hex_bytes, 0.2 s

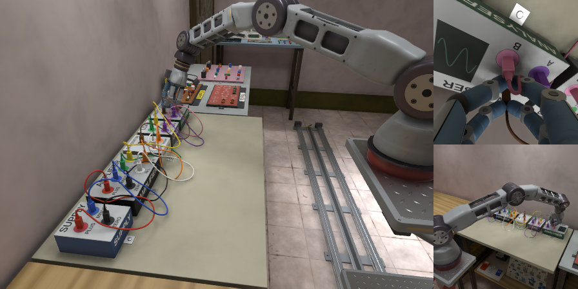R -187 429 1073, -35 92 -16, 40 -1 -92, 0, tips 18 -3 146, 18 6 146, -18 8 147, -18 -7 147. Base. Camera 514, 1 49 87, 100 -2 0

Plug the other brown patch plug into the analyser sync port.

7FA8007F4800800800FF78076658E08009FA9668009ED966800613960800800800
